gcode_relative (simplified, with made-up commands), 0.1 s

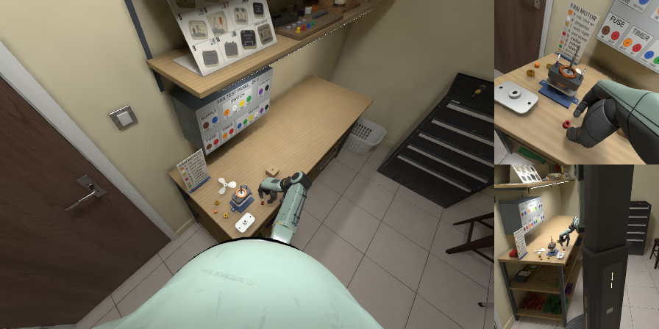R 585 -50 58, -14 11 -98, 61 79 0, 13, tips 19 33 149, 21 79 150, 8 53 90, -13 49 80. Base. Head 5 52. Camera 105 7 956, 61 5 -79, 9 -100 0

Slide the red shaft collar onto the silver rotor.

G91 G1 X-0.9 Y4.4 Z-6.1 A0.0 B0.0 C0.0 S12.7
